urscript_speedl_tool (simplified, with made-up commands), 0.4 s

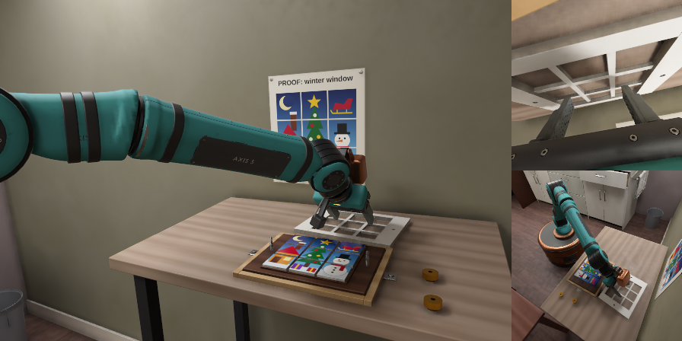R 216 298 840, 41 70 59, -82 0 57, 74. Camera 326, -1 20 98, 100 6 0

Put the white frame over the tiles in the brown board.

speedl(in_tool([0.013, 0.000, 0.015, 0.00, 0.00, 0.00]), a=5)
rq_move(83)
